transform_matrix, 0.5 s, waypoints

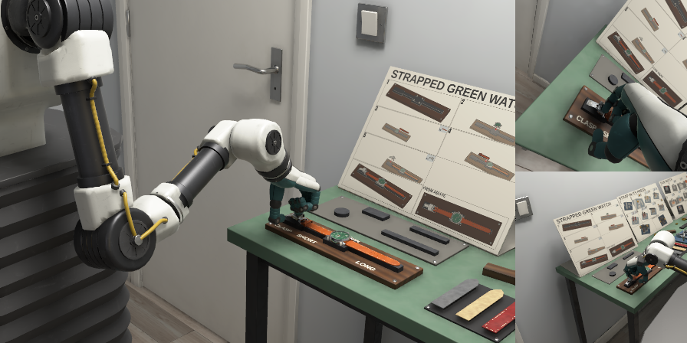R 403 -296 33, 1 0 -100, 100 -9 1, 18, tips 17 24 106, 17 70 109, 7 44 74, -10 40 66, -22 39 60. Base. Camera -595 -1066 631, 71 61 -37, 66 -75 2
matrix: 0.093 0.996 0.014 0.403 0.996 -0.093 0.003 -0.296 0.004 0.014 -1.000 0.033; gripper: 0.018; thumb: 0.017 0.024 0.106; index: 0.017 0.070 0.109; middle: 0.007 0.044 0.074; ring: -0.010 0.040 0.066; little: -0.022 0.039 0.060
base: 0.000 0.000 0.000

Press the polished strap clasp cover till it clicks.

matrix: 0.093 0.996 -0.002 0.399 0.996 -0.093 0.003 -0.296 0.002 -0.002 -1.000 0.044; gripper: 0.019; thumb: 0.017 0.024 0.107; index: 0.016 0.072 0.110; ring: -0.010 0.041 0.066; little: -0.021 0.039 0.059
